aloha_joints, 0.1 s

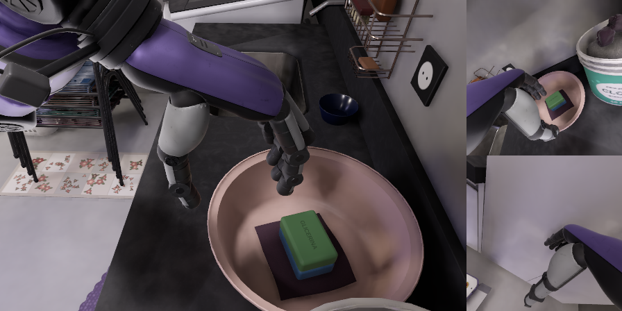R joints -33 20 -5 143 2 -71 20, 390 -354 851, 0 0 -100, 100 0 0, 168, tips 26 -19 216, 37 182 218, 7 183 220, -22 184 213, -49 181 180. L joints 33 40 -13 119 31 -100 41, 751 470 1151, 5 -6 -100, -96 -26 -4, 111, tips 26 -13 217, 37 -150 219, 7 -150 219, -22 -151 213, -49 -154 192. Torso joints 629. Camera 767 171 1508, -5 71 -70, 100 6 -1
[0.568, 0.690, -0.218, 2.070, 0.540, -1.753, 0.709, 0.66, 0.026, -0.013, 0.217, 0.037, -0.150, 0.219, 0.007, -0.150, 0.219, -0.022, -0.151, 0.213, -0.049, -0.154, 0.192, -0.571, 0.352, -0.080, 2.501, 0.041, -1.246, 0.345, 1.00, 0.026, -0.019, 0.216, 0.037, 0.182, 0.218, 0.007, 0.183, 0.220, -0.022, 0.184, 0.213, -0.049, 0.181, 0.180, 0.629]

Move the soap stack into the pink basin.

done
